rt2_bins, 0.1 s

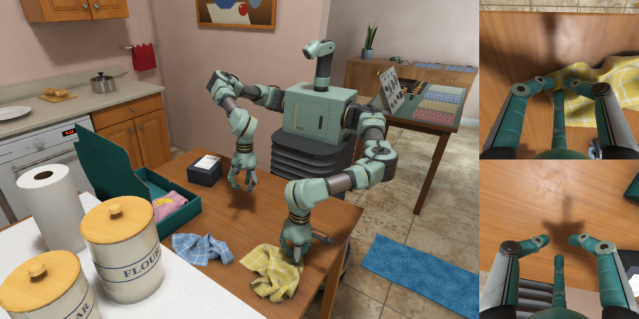R 529 -47 111, 0 0 -100, -21 -98 0, 36, tips 0 -26 147, 22 13 146, -22 13 146. L 632 223 15, 0 0 -100, 86 51 0, 19, tips 0 18 146, 15 -9 146, -14 -8 146. Base. Camera 1215 463 710, -69 -53 -50, -61 80 -1

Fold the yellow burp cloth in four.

0 128 128 128 128 128 128 190 128 128 128 128 128 128 128 128 128 128 128 128 128 128 128 235 128 127 128 127 128 128 129 128 128 128 128 128
